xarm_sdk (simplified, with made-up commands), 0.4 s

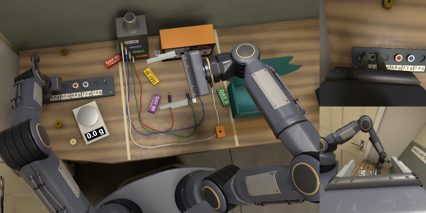R 365 -97 1231, 11 98 -17, 91 -3 42, 110. L 607 240 868, 27 -7 -96, -24 -97 0, 21. Base. Camera 109 -14 1965, 26 -9 -96, -32 -95 0
right.set_servo_cartesian([364.6, -96.8, 1230.9, 111.7, -62.8, 154.1])
right.set_gripper_position(850)
left.set_servo_cartesian([607.3, 239.9, 868.4, 179.8, -16.3, -14.0])
left.set_gripper_position(159)
base.move(0.0, 0.0, 0.0)

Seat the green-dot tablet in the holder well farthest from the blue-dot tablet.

right.set_servo_cartesian([364.7, -96.9, 1230.9, 111.7, -62.8, 154.1])
left.set_servo_cartesian([607.2, 239.8, 868.6, 179.8, -16.4, -14.0])
left.set_gripper_position(275)
base.move(-0.1, 0.0, 0.0)
